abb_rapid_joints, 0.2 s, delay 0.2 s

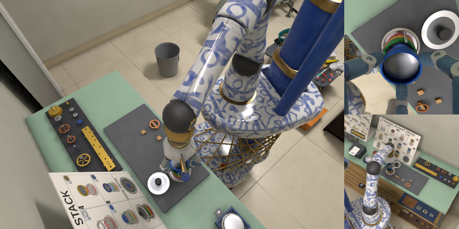R joints -39 20 -1 101 0 59 75, 410 273 99, 0 -1 -100, 80 -60 1, 54, tips 0 -35 146, 30 17 147, -30 17 146. Torso joints 470. Camera 484 521 737, -13 -55 -83, -96 27 -3
MoveAbsJ [-39.0,19.7,-1.1,101.1,0.0,59.3,74.9], vmax, fine, tool0;
g_MoveTo 53.7;
Set_thumb [0.0,-35.4,146.3];
Set_index [29.9,17.4,146.6];
Set_middle [-29.8,17.4,146.1];
Set_torso [470.1];

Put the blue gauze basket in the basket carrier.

MoveAbsJ [-39.0,19.8,-1.0,101.7,0.2,58.4,74.8], vmax, fine, tool0;
g_MoveTo 39.1;
Set_thumb [0.0,-29.9,145.2];
Set_index [23.1,13.5,145.0];
Set_middle [-24.0,13.9,144.6];
